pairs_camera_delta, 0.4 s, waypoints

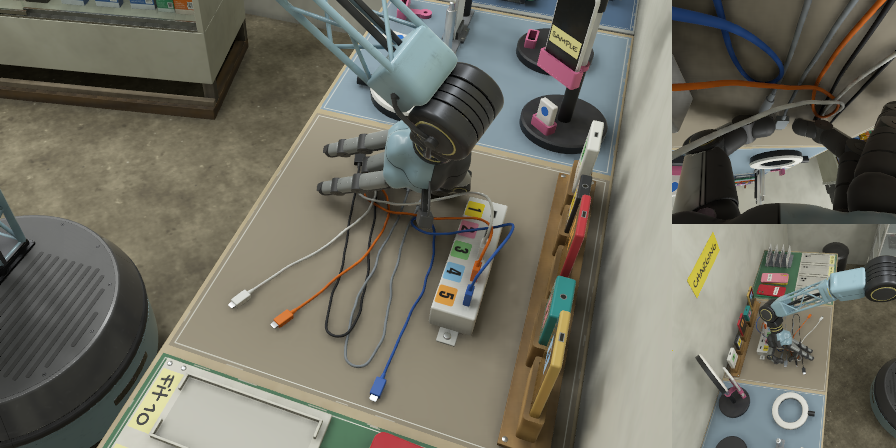R 110 -61 1028, -9 23 97, -99 -15 -5, 20, tips 0 -23 158, 30 124 157, 0 20 160, -30 123 158. Camera 721, -1 -68 -73

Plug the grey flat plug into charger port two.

position x=-1 y=+1 z=+1 rotation rx=-0.5 ry=-0.1 rz=+0.1 grip=-10 thumb thumb_x=+0 thumb_y=+5 thumb_z=+0 index index_x=+0 index_y=+0 index_z=+1 middle middle_x=+0 middle_y=-5 middle_z=+0 ring ring_x=+0 ring_y=+2 ring_z=-1
